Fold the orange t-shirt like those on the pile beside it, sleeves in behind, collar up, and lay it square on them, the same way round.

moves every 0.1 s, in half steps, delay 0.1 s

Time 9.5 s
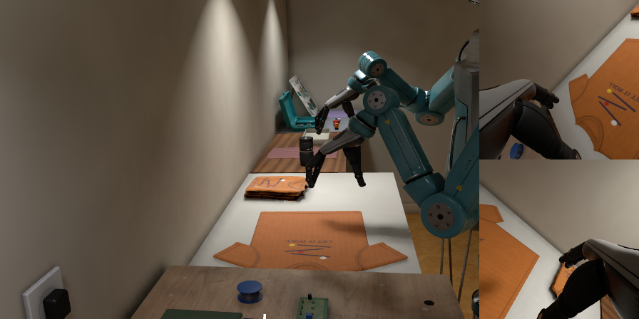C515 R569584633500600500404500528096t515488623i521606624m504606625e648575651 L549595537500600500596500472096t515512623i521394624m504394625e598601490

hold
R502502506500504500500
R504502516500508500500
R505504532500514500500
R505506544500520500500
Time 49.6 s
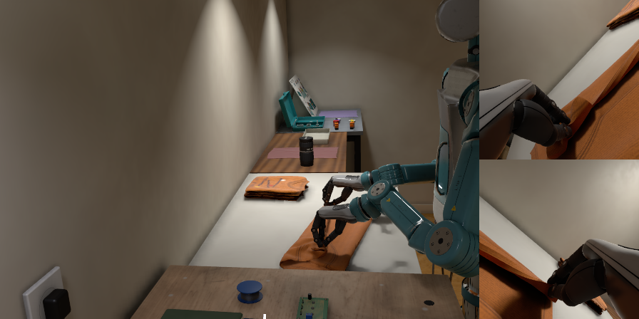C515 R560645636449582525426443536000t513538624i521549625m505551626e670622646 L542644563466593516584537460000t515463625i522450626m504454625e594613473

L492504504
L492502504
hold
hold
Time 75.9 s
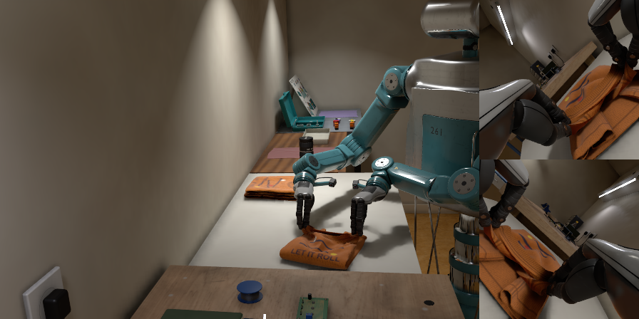C515 R535642588488588455476453415000t516539625i521549625m504546625e593613682 L569642572473588462552547572000t516461624i522450626m503452625e636610548

R500500500
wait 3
R502500504502502500500 L500502502502502500500
R504502506 L502502502504502498500
R506502508504504500500 L504502502504502498500
R506502510504504498500 L502500502504504496500
R506500510504504498500 L502502502504504496500
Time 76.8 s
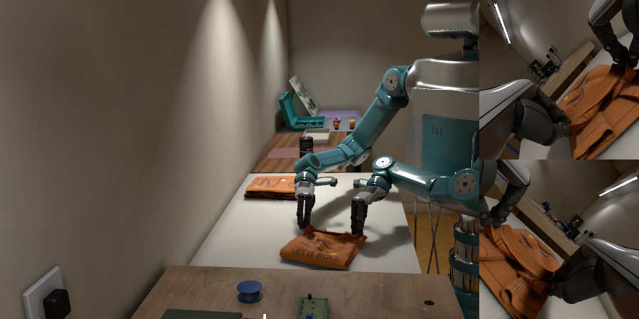C515 R536643589487589457474455414000t516539625i521549625m504546625e594613684 L569643572473589464553545572000t516461624i522450626m503452625e637610547

R506502508504502498500 L502500502504502498500
hold
R500500502502500500500
hold
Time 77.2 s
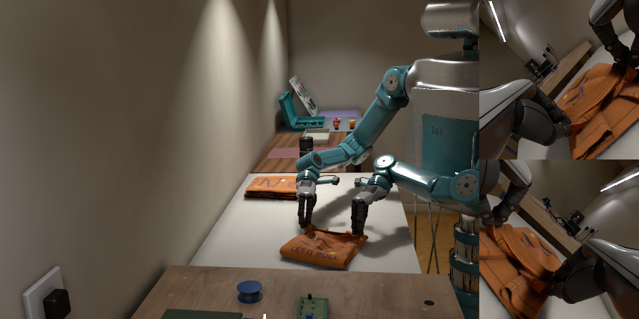C515 R537643591487590459473457414000t516539625i521549625m504546625e595612684 L569643572474590466555543572000t516461624i522450626m503452625e637611546

hold
hold
R502500500504500498500t505540478 L500500502504502496500t505463479
R502500502510500496500t503528486i498485492m501497496 L500500504508502492500t503474487i497518491m501504495
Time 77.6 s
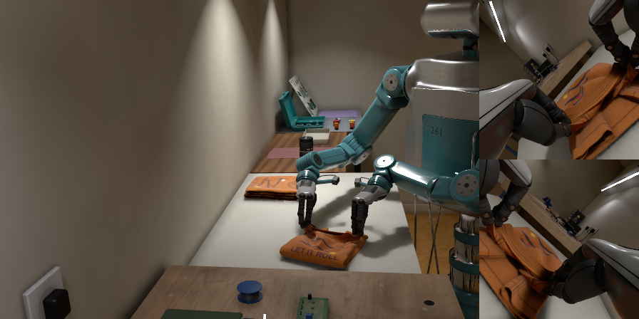C515 R537643591488591461473459413000t516539625i521549625m504546625e594612684 L569643573475591467556541572000t516461624i522450626m503452625e637611546

R502500502514500496500t500503497i500505500m500513500 L502500504510500490500t500498497i499496499m501488500
R502500504514500494500t499485500i500519501m500521501 L502500504512500492500t499514500i499482501m500481501
R502500504512500494500t499481500i499522500m500517500 L502500502512500492500t499518501i499479500m501484500
R502498502512500496500t500482501i499519499m500515500 L502500502510500490500t500518502i499482499m501485500e494496494
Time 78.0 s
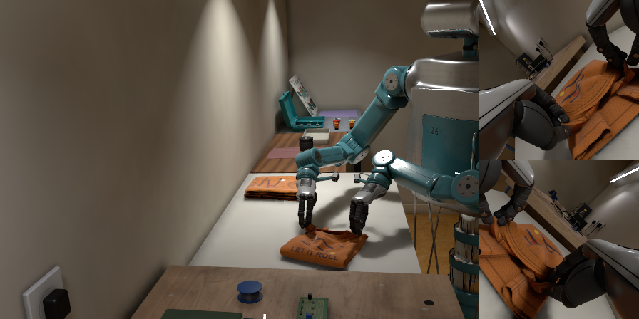C515 R537643592491595469471468410020t515529624i521565626m504564625e592611684 L570643574480595475558532575020t515471624i521435626m504436625e638611546

R502500502514500496500t500492500i500508499m500507500 L500500502510500490500t500508501i500493499m500492500
R500500502514500496500t500499500i500501500 L500500502510500492500t500502500i500499500m500496501e490490492
R502500502512500494500 L502500502510500492500t500499500
R502500502512500494500 L502500502510500492500e488490490
